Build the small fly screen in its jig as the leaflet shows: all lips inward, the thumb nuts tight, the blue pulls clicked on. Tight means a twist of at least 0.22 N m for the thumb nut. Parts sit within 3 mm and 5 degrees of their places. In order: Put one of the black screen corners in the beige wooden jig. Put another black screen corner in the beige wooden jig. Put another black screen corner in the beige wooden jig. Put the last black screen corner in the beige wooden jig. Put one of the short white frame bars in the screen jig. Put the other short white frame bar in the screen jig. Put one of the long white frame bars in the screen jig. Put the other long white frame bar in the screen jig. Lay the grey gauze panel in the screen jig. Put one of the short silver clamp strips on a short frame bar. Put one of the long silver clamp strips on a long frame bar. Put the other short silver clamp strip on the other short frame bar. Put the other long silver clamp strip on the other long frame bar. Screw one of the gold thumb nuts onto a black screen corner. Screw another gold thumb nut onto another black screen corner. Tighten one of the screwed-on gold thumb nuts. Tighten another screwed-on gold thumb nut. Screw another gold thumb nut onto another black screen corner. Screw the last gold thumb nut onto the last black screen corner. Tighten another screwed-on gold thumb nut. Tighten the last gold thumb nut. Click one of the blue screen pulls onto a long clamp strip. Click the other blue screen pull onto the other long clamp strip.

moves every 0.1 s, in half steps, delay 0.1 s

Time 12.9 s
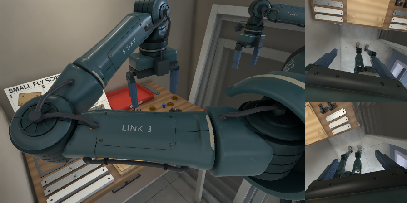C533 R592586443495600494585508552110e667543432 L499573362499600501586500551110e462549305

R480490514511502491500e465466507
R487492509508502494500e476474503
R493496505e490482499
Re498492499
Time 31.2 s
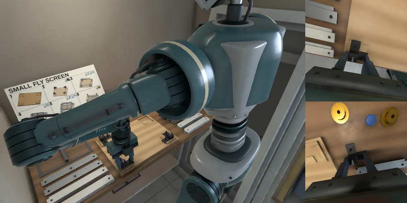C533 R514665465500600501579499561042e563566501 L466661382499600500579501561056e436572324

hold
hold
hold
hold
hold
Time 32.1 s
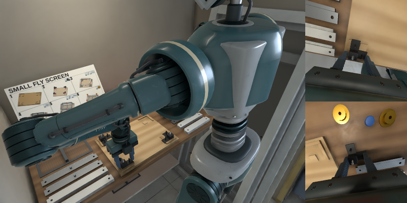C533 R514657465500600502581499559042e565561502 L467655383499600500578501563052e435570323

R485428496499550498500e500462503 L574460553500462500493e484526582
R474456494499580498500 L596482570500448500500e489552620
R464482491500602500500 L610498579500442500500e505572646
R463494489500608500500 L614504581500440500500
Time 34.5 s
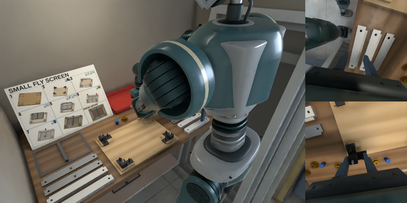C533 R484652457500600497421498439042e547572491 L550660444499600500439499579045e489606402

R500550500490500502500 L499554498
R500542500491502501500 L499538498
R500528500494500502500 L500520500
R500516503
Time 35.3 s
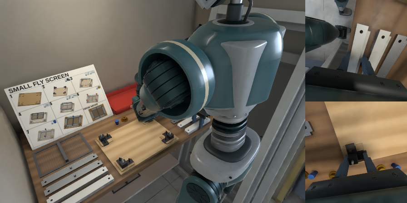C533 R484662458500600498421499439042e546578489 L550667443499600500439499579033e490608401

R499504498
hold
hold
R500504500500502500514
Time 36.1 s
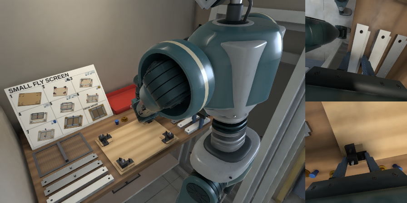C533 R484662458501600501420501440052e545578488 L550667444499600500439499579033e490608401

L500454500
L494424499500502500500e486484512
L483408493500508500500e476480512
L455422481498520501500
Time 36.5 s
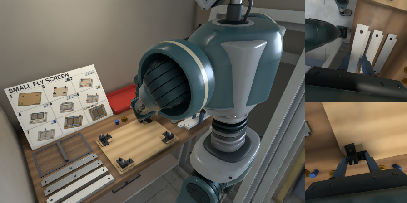C533 R484662458501600501420501440052e545578488 L549653443499600501441499581033e487605402

L417454466498538501500
L387484455498550501500
L375498448497554500500
L374504447497556500500e385470424
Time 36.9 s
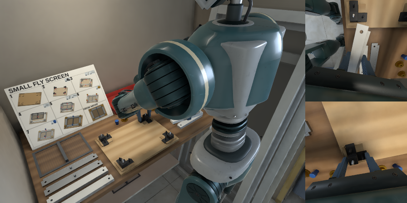C533 R484662458501600501420501440052e545578488 L528647434499600501469499595033e466600395

L373504445498558501500
L373504445500556500500
R500500500 L374504447497556500500
R500486500 L374504447497556500500
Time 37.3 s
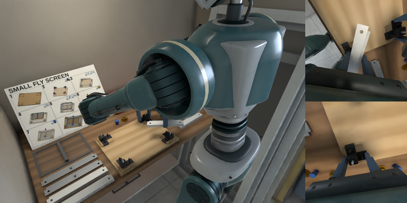C533 R484662458501600501420501440052e545578488 L502648423499600500510500600033e445590376

R500464500 L375502448500556500500
R519448499500486500500 L374502447500556500500
R553446495500460500500e533454536 L373502448498558501500
R590460495500434500493 L374502447498558501500
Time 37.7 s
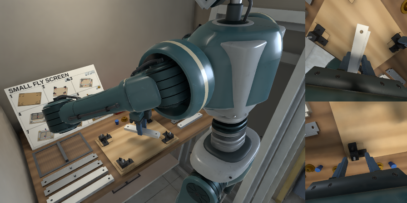C533 R488653457500600501428501430052e549571493 L476648412500600500548500587033e433578353

R619482495499412498500 L375502448500556500500
R636500492499398498500 L389502454500550500500
R642506490499394498500 L411502465498540501500
R643508492499394498500e581472528 L443502479500526503500
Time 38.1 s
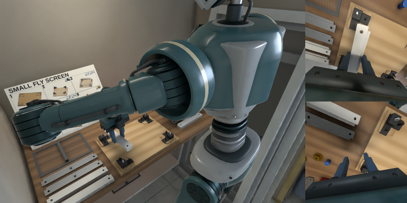C533 R515651456500600501488501401045e565566501 L453648402500600500576500565033e432570335

R642506493499394498500e581466524 L476500490501512502500
R626506492500406500500e580482517 L495500496500504500500
R602504492500424500500e585510509
R564504494499452498500e564518504
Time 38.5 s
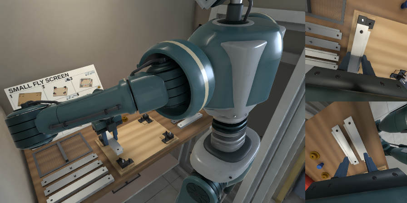C533 R541652454500600501553501415045e583562505 L450648401499600500579500561033e432569333

R529502499500478497500e532514500
Re506502501
R500500500
hold
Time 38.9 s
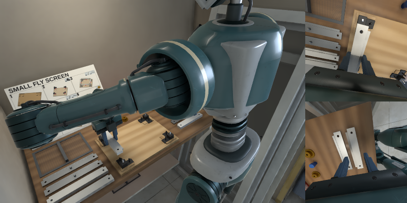C533 R544652454501600501561501421045e587564505 L450648401499600500579500561033e432569333

R500516500e503518498 L500508500
R498542501e508542494 L500524500
R500560500 L500536500
R500562500 L500536500
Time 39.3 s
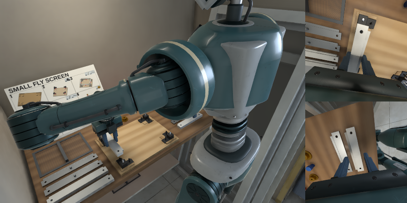C533 R544661454501600501561500421045e587571504 L450654401500600500579500561033e433571334

R500548500 L500534500
R500528500 L501536502
R500512500 L501532502501500502500
L500524500
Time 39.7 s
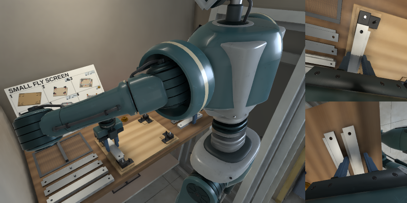C533 R544667454501600501561501421045e586575503 L450660401499600500579501561033e433574336

R500500500500500500478 L500514500
L499508498
hold
hold
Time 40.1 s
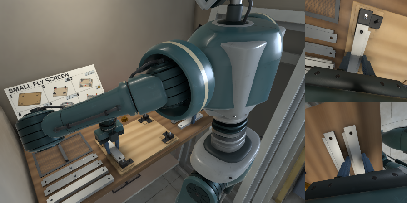C533 R544667454501600501561501421033e586575503 L450662401499600500579500561033e433575336

hold
hold
L499504498500500500515
L499504498500500500506
hold
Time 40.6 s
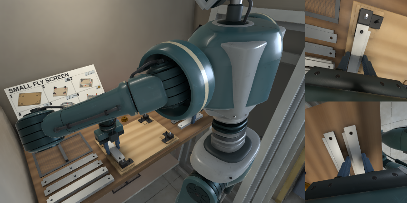C533 R544667454501600501561501421033e586575503 L450662401499600500579500561039e433575336

hold
R500484500 L500486500
R500454500 L500464500
R493424497500494500500 L492446489500486500500
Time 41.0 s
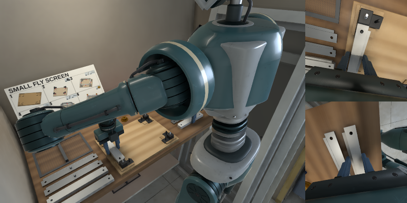C533 R544663454501600501561500421033e587573504 L450659401499600500579500561039e433574335

R481410494500482500500e488444511 L481442469500462500500
R455424485500454500500e449446507 L468458447500434500500
R420456473500420500500e402462496 L457480432500414500500
R397486465500396500500e370476479 L453496423500402500500
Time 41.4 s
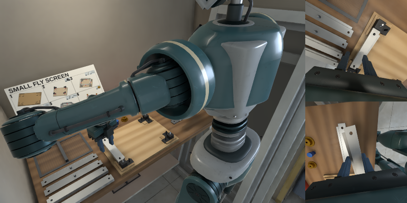C533 R535648451500600501583500444033e577563505 L444650391499600500547500588039e435568323

R389500464500388500500e369480467 L451502420500398500500
R389504464500388500500e381482459 L451506420500396500500
R389506464498388501500e392484451 L451506420500396500500
R398504467498396501500 L455506426500406500500
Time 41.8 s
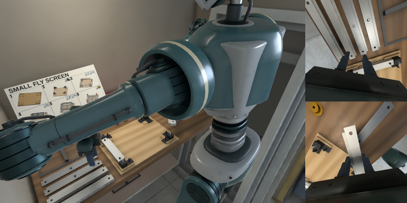C533 R509649442500600501595499530033e551559496 L433651373499600500466500594039e441563308

R414504472500414503500 L462504439500422500500
R443502482500442503500 L474502460500448500500
R475500493500472500500 L489500481500476500500
R494500499500492500500
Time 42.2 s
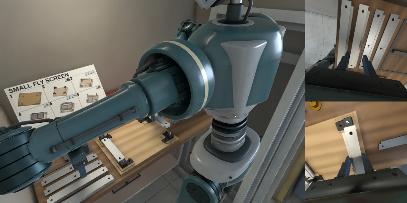C533 R499649439500600501579499561033e541558490 L428651365499600500439499579039e444560302

hold
hold
R503516500 L500530500
R503532500 L500556500
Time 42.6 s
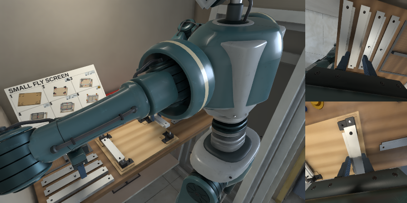C533 R499650439500600501579500561033e541559490 L428653365499600500439499579039e444561303

R500540500 L500566500
R498536501 L498554501
R500536500 L500536500
R500534497 L500518500
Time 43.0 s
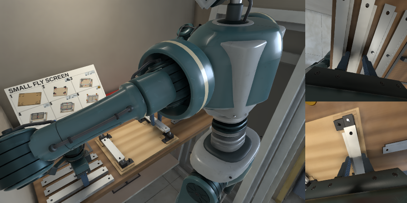C533 R499658439500600501579499561033e541564488 L428665366499600500439500579039e442565307

R499528498 L500506500
R500518500 L500502500500500500484
R500510500
R501506502
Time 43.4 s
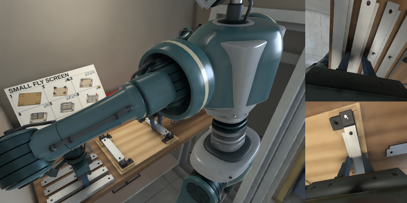C533 R499662439500600502579499561033e540567487 L428666365499600500439500579034e442566308

hold
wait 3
R501504502500500500514
R501504502500500500506
R500504500
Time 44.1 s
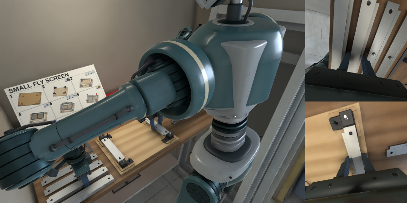C533 R499663439500600502579499561040e540567487 L428666366499600500439500579033e442566308

hold
R500486500 L500484500
R500464500 L500456500
R500446517 L504428502
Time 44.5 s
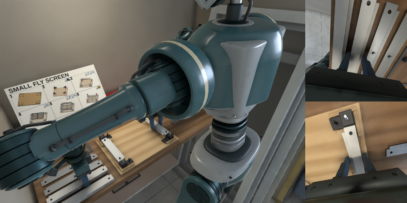C533 R499660439499600502579499561039e540566488 L428662366499600500439499579033e442564306

R498440546503500500500 L512412506
R494452585505500504506 L535422522
R493476618506500505500 L569452542
R492496638506500505500e556476534 L598482558
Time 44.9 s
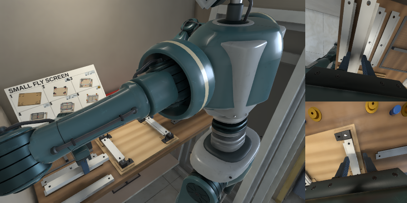C533 R498650459497600505579499561045e549557495 L438647371499600500439499579033e444560303

R493504642508500504500 L609498565
R491502643509500506500 L612504565e465536571
R493504642509502506500 L612506568
R491502643507502507500 L610504569
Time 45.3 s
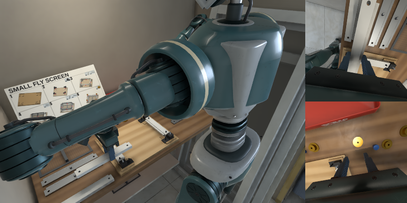C533 R497651485494599510579499561045e560555500 L458647384499600500439499579033e437568317

R491502643507500507500 L613504567
R491504643510500508500 L612504565
R491504643510500508500 L611504566e500560632
R491504643509500506500 L598504558
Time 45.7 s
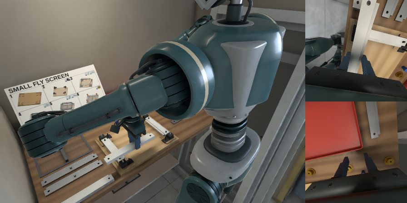C533 R495652515489598515579499561045e565558502 L482648398499600500439500579033e435581342

R490502642509500506500 L575502547
R492504623509500506500 L548502527
R493502598506500505500 L521500512
R495502562505500504500
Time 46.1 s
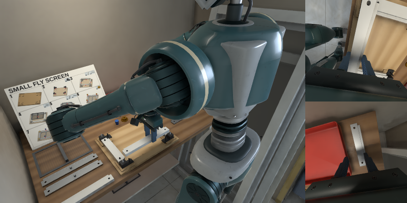C533 R494652541486597520580499560045e562565501 L493649404499600500439500579033e437587355

R495500528
R496500505
R499500498
hold
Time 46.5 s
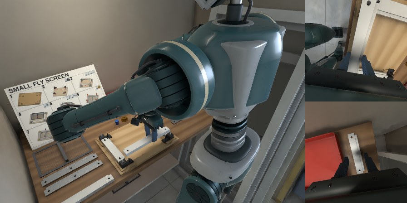C533 R494652544485597521580499561045e561566500 L493649405499600500439499579033e437587355

L500500500
L500502500
L500516500
L500532500498500501500
L500538500
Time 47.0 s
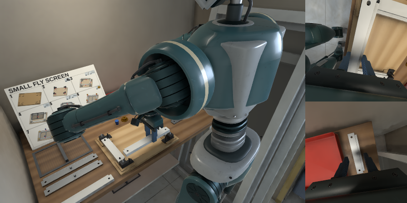C533 R494652544485597521580499560045e561566500 L493651405499600500439500579033e438588355

L502536499
L500534500
L498534501
L498528501
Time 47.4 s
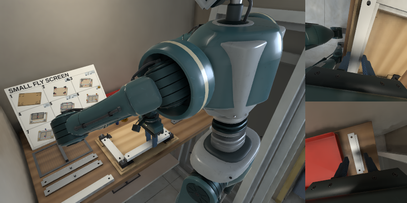C533 R494652544485597521580499560045e561566500 L492659405499600499439500579033e439591355

L500518500
L500510500
L502506499
hold
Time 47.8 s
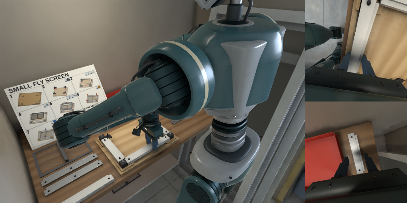C533 R494652544485597521580499560045e561566500 L493662405499600500439499579033e440592355

hold
L500506497498500501514
L500506497498500501506
hold
L500500500500500500500
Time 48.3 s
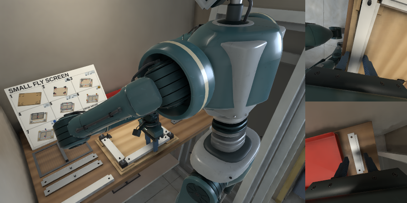C533 R494652544485597521580499560045e561566500 L493663405499600500439500579039e440593355

L500486500
L500464500
L488446489
L464440469
